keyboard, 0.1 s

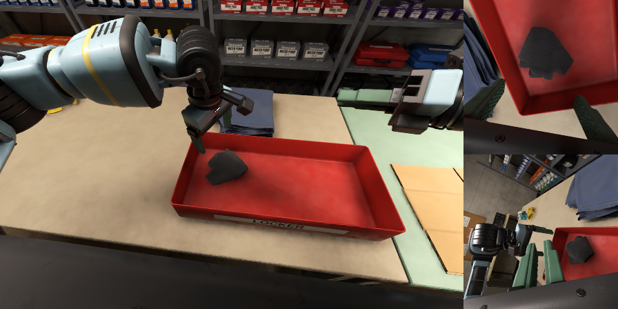R 209 196 286, -79 29 54, 54 74 40, 11. L -45 337 333, 4 99 14, -60 14 -79, 97. Base. Head 7 52. Camera 1332, 0 78 62, 100 0 0

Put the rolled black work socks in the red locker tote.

L> d7 f5 w2 k1 e2 j1 z3
